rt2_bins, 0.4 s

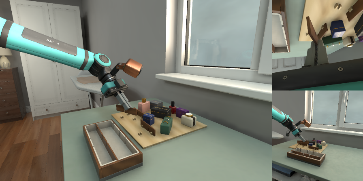R 795 124 94, 43 -50 -75, 75 66 0, 3. Camera 685 -451 297, 24 94 -23, 97 -26 -3

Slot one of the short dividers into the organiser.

0 111 95 132 130 131 187 255
